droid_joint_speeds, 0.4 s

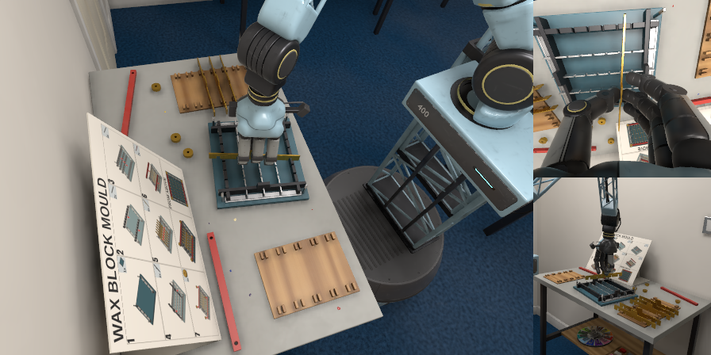R joints 63 40 54 124 -48 40 -42, 564 -164 911, 2 4 -100, 42 91 5, 0, tips 0 -13 176, 30 14 178, 0 8 176, -30 14 178. Torso joints 505. Camera 836 243 1610, -32 -40 -86, -88 46 11

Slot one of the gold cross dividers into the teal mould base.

[-0.13, 0.05, -0.06, 0.08, -0.13, -0.09, -0.02, 1.00, 0.000, 0.000, 0.000, 0.000, 0.000, 0.000, 0.000, 0.000, 0.000, 0.000, 0.000, 0.000, 0.000]
